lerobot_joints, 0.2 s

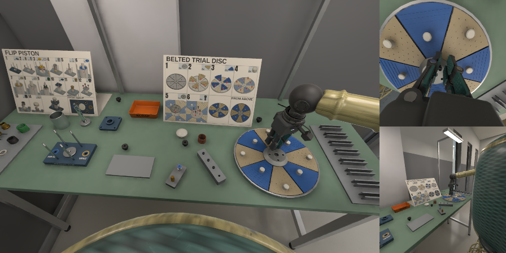R joints 102 53 74 122 -90 -77 34, 633 -175 56, 7 5 -100, 57 -82 0, 16. Torso joints 604. Base. Head 17 47. Camera 127 22 603, 66 20 -73, 29 -96 0
{"j1.pos": 102.0, "j2.pos": 52.5, "j3.pos": 73.9, "j4.pos": 122.2, "j5.pos": -90.0, "j6.pos": -76.7, "j7.pos": 34.1, "grip.pos": 14, "t1.pos": 604.2, "forward.pos": 0.0, "left.pos": 0.0, "turn_left.pos": 0.0, "pan.pos": 16.7, "tilt.pos": 46.7}

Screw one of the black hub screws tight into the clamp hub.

{"j1.pos": 101.8, "j2.pos": 52.5, "j3.pos": 74.1, "j4.pos": 122.1, "j5.pos": -88.0, "j6.pos": -76.1, "j7.pos": 8.8, "grip.pos": 14, "t1.pos": 602.9, "forward.pos": 0.0, "left.pos": 0.0, "turn_left.pos": 0.0, "pan.pos": 16.6, "tilt.pos": 46.7}
